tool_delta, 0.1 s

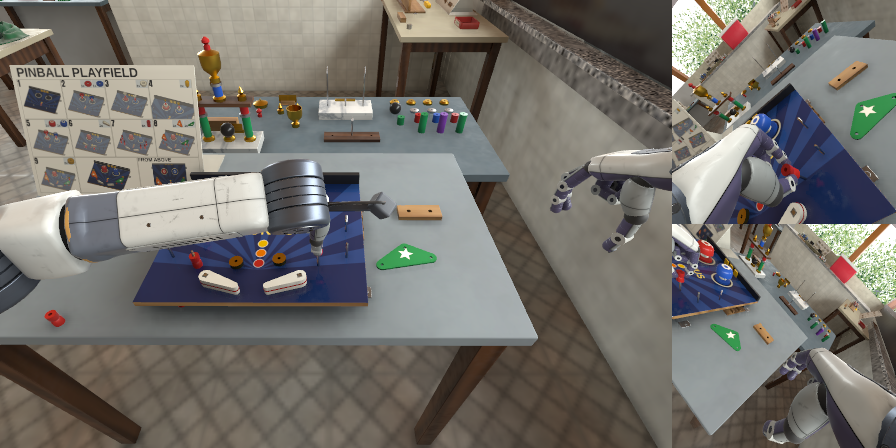R 352 322 338, 0 100 0, -32 0 95, 67, tips 15 5 125, 24 88 126, 6 88 125, -10 40 66, -21 39 60. L -34 424 391, -2 100 3, 0 3 -100, 4, tips 17 -33 124, 17 -58 126, 7 -45 63, -10 -43 56, -22 -41 51. Base. Head -13 44. Camera 1329, 0 70 72, 100 0 0

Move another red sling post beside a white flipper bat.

R500500500500500500501t500500500r500500500l500500499 L500500513500500500496t501486495i502515495r500500500l501500501 B500500500
